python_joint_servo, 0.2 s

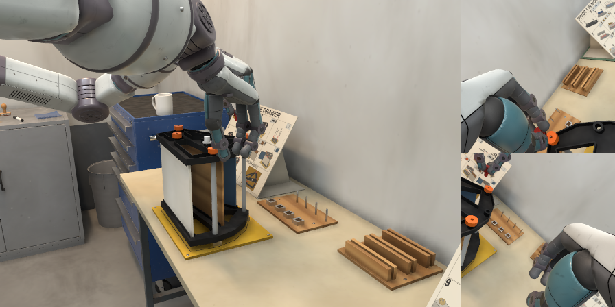R joints 139 71 -121 122 72 -54 42, 643 -304 324, 0 -1 -100, 97 26 0, 20, tips 21 38 153, 33 78 154, 9 78 154. L joints 81 23 -47 99 47 -86 25, 788 -11 341, 6 -3 -100, -88 47 -7, 2, tips 22 -45 153, 34 -66 155, 9 -70 154. Torso joints 509. Base. Camera 330 -981 547, 40 87 -30, 91 -42 -1
right.servo_j([2.425, 1.245, -2.108, 2.130, 1.263, -0.936, 0.735])
right.gripper.move(0.020)
right.move_thumb(0.021, 0.038, 0.153)
right.move_index(0.033, 0.078, 0.154)
right.move_middle(0.009, 0.078, 0.154)
left.servo_j([1.418, 0.409, -0.814, 1.729, 0.812, -1.495, 0.443])
left.gripper.move(0.002)
left.move_thumb(0.022, -0.045, 0.153)
left.move_index(0.034, -0.066, 0.155)
left.move_middle(0.009, -0.070, 0.154)
torso.move(0.509)
base.move(0.000, 0.000, 0.000)

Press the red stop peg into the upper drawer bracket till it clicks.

right.servo_j([2.425, 1.246, -2.108, 2.130, 1.263, -0.935, 0.735])
right.move_index(0.034, 0.078, 0.154)
left.servo_j([1.428, 0.339, -0.865, 1.777, 0.693, -1.587, 0.639])
left.gripper.move(0.000)
left.move_thumb(0.023, -0.053, 0.151)
left.move_index(0.033, -0.063, 0.154)
left.move_middle(0.008, -0.066, 0.153)
